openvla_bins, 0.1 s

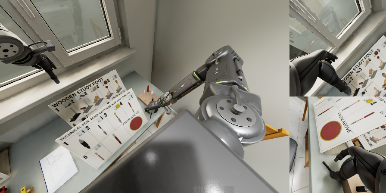R 55 115 723, -1 57 82, -100 -4 1, 38, tips 13 18 105, 20 61 106, 7 76 104, -8 34 55, -18 33 50. L -362 -91 388, 0 57 82, 59 66 -46, 81, tips 13 10 103, 18 -89 104, 3 -90 105, -11 -90 102, -24 -88 86. Base. Head -36 55. Camera 710, 0 -57 -82

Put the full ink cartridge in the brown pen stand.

128 129 127 128 135 137 120 128 128 128 128 128 128 128 128 128 128 128 128 128 128 128 128 128 128 128 128 128 255 128 128 128 128 128 128 128 128 128 128 128 128 128 128 128 128 128 128 128 128
